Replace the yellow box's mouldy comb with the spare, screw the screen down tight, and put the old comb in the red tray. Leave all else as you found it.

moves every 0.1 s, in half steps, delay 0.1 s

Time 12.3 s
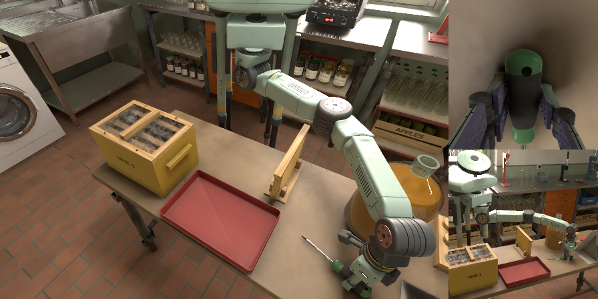C546 R580669292500600500422500438032e577607383

R500488500
R500476500
R498468500
R490466501500502502500
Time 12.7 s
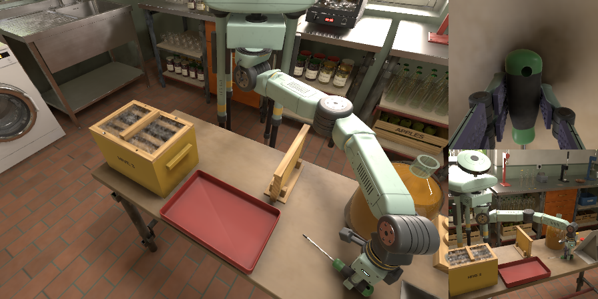C546 R580665292500600500422500438032e577605383

R478468501498504502500
R462456504496508502500
R442440508494514504500
R425432511492516505500
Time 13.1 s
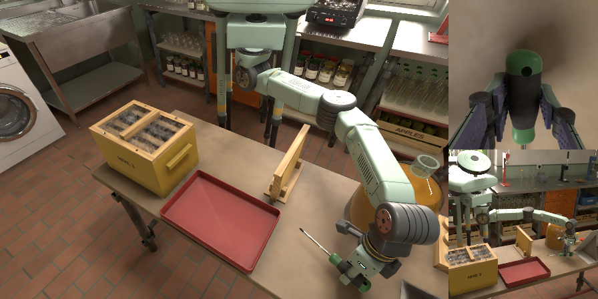C546 R574656292499600497419497441032e578601384

R409436514490518507500
R399446517490518507500
R391454517490520505500
R389460519492520505500
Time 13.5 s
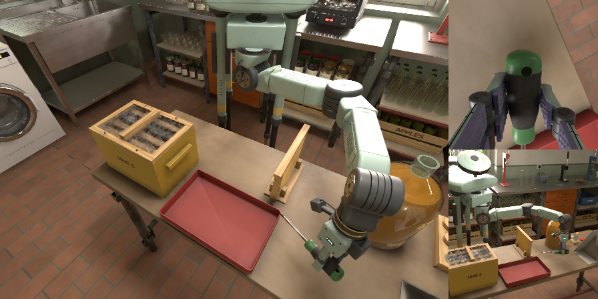C546 R553643296495599490412491454032e582595388

R387462519492518507500
R389462519490518505500
R389464519488518505500
R385464520488518503500
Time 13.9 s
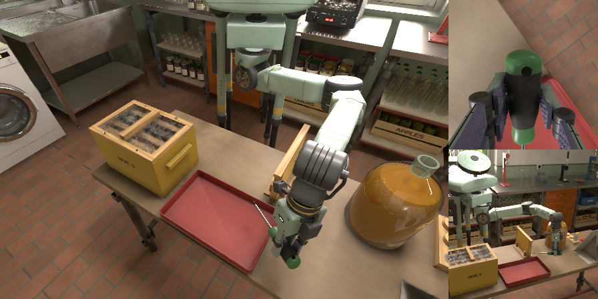C546 R528635300490598483407485468032e580591387

R387464519490518503500
R387468519490518503500
R387474519488518503500
R385476518488518503500
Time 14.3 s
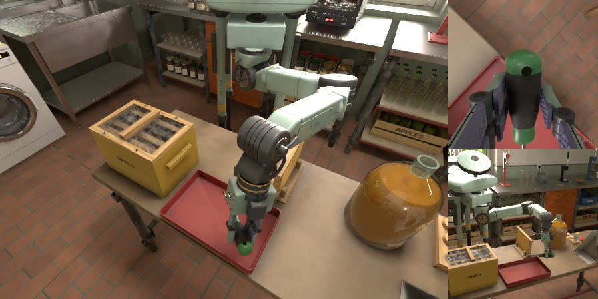C546 R503628304486596477403482482032e573587384

R383480518488518503500
R381482518488518501500
R381482516488518501500
R383482516488518501500
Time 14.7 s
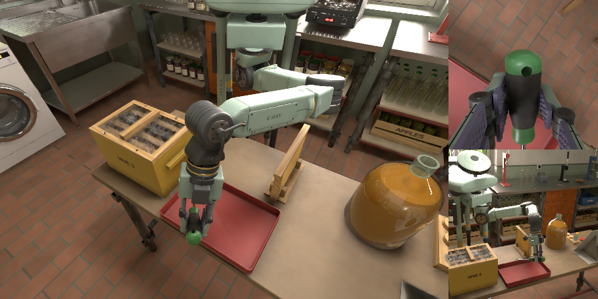C546 R477623308482594470402480497032e562584378

R381482516486518501500
R381482518486518501500
R385482518486516501500
R383482520486516499500
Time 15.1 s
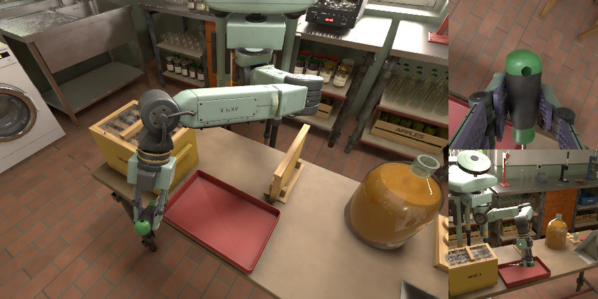C546 R450619312477590464403481513032e546581373

R387482523486516499500
R388482537484518499500
R399482549484516499500
R408482562486516499500e440496502
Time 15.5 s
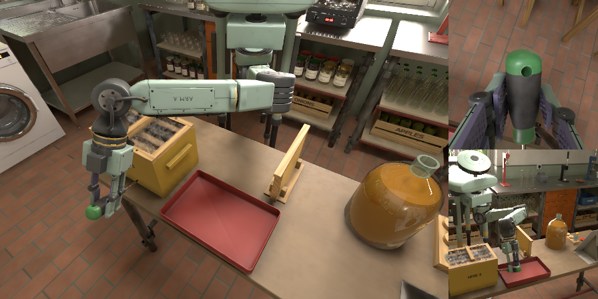C546 R426616318474586457405484527032e528578372

R407482574486516499500e440508500
R411484578486516497500e436502504
R413484580486516497500e433488512
R411484584484516497500e425502513
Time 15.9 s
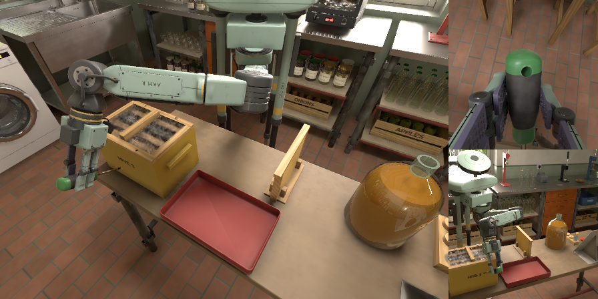C546 R405612334470582451409490540032e515578372

R415484580484514497500e423510515
R425486575486512497500e429498521
R437486572488512497500
R460488565494510496500
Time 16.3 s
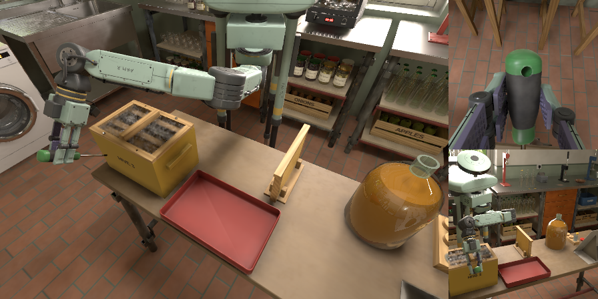C546 R387608352466577445413497550032e498577376

R484488555500506496500e475502510
R503484544508504493500e482516501
R514482535515502489500
R520480533523500486500
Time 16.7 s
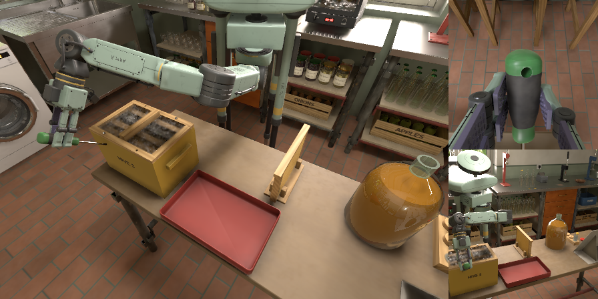C546 R384605363467578447415500553032e491577379

R520478533527498484500
R520476531527500482500
R520478533527502482500
R520480535527500484500
